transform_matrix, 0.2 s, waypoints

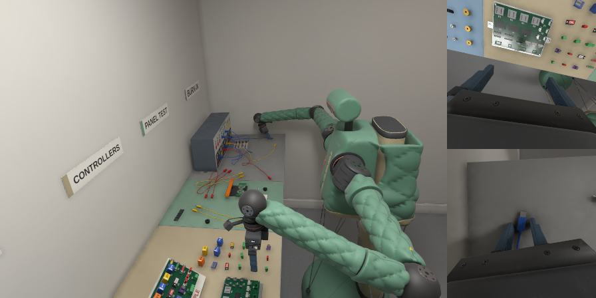R 519 -953 18, -42 -10 -90, -23 97 0, 34. L 456 697 257, 0 0 -100, 0 -100 0, 110. Base. Camera 341 1438 987, 23 -89 -40, -97 -20 -10
right matrix: -0.880 -0.228 -0.416 0.519 -0.207 0.974 -0.096 -0.953 0.427 0.002 -0.904 0.018; gripper: 0.034
left matrix: 1.000 0.001 -0.002 0.456 0.001 -1.000 0.002 0.697 -0.002 -0.002 -1.000 0.257; gripper: 0.110
base: 0.000 0.000 0.000

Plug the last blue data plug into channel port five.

right matrix: -0.880 -0.228 -0.416 0.518 -0.207 0.974 -0.096 -0.953 0.427 0.002 -0.904 0.018; gripper: 0.000
left matrix: 1.000 0.001 -0.002 0.456 0.001 -1.000 0.001 0.697 -0.002 -0.001 -1.000 0.257
